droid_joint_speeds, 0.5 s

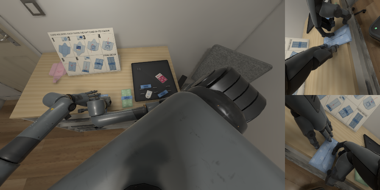R joints 14 11 -60 96 -10 -93 98, 439 18 871, -10 15 -98, 82 -54 -17, 33, tips 17 12 111, 27 79 111, 6 44 75, -13 40 66. L joints 39 48 -66 98 57 -46 -39, 552 116 875, 30 22 -93, -3 97 23, 47, tips 71 -87 87, 34 -146 93, 6 -157 97, -22 -148 93. Torso joints 794. Base. Camera 100 -38 1528, 36 -28 -89, -61 -79 0

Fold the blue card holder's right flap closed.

[0.00, 0.00, 0.00, -0.01, 0.00, 0.01, 0.00, 0.65, 0.000, 0.000, 0.000, 0.000, 0.003, 0.002, 0.000, 0.000, 0.000, 0.000, 0.000, 0.000, 0.10, 0.03, 0.00, 0.01, 0.22, -0.06, -0.25, 0.52, 0.000, 0.000, 0.000, 0.000, -0.002, 0.000, 0.000, 0.000, 0.000, 0.000, 0.000, 0.000, 0.000, 0.000, 0.000, 0.000]
